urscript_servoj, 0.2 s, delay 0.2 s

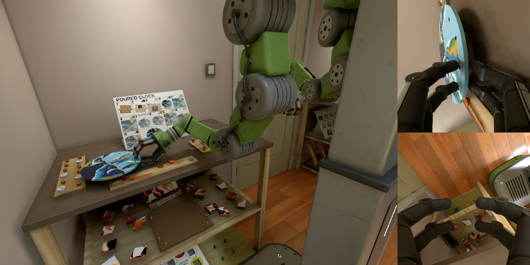R joints 37 -35 89 57 123 144 -64, 369 -415 925, 0 0 -100, -86 51 0, 30, tips 18 -23 131, 18 23 131, -18 23 131, -18 -23 131. L joints 0 -12 33 72 -33 -106 119, 464 427 881, 7 91 -40, -2 -40 -92, 15, tips 18 15 146, 18 -15 147, -18 -15 147, -18 16 147. Torso joints 722. Base. Camera -230 537 1211, 81 -47 -34, -51 -86 -5
servoj([0.6508, -0.6034, 1.5496, 0.9926, 2.1504, 2.5143, -1.1126]) # right
rq_move(195) # right
set_thumb([0.018, -0.023, 0.131]) # right
set_index([0.018, 0.023, 0.131]) # right
set_middle([-0.018, 0.023, 0.131]) # right
set_ring([-0.018, -0.023, 0.131]) # right
servoj([0.0009, -0.2080, 0.5748, 1.2625, -0.5728, -1.8464, 2.0774]) # left
rq_move(225) # left
set_thumb([0.018, 0.015, 0.146]) # left
set_index([0.018, -0.015, 0.147]) # left
set_middle([-0.018, -0.015, 0.147]) # left
set_ring([-0.018, 0.016, 0.147]) # left
set_torso([0.722])
set_base([0.000, 0.000, 0.0000])

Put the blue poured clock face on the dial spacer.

set_index([0.018, 0.023, 0.130]) # right
set_middle([-0.018, 0.023, 0.130]) # right
set_ring([-0.018, -0.022, 0.131]) # right
servoj([0.0026, -0.2085, 0.5746, 1.2631, -0.5756, -1.8421, 2.0745]) # left
rq_move(255) # left
set_thumb([0.018, 0.008, 0.146]) # left
set_index([0.018, -0.006, 0.147]) # left
set_middle([-0.018, -0.007, 0.147]) # left
set_ring([-0.018, 0.007, 0.147]) # left
set_base([0.000, 0.000, 0.0003])
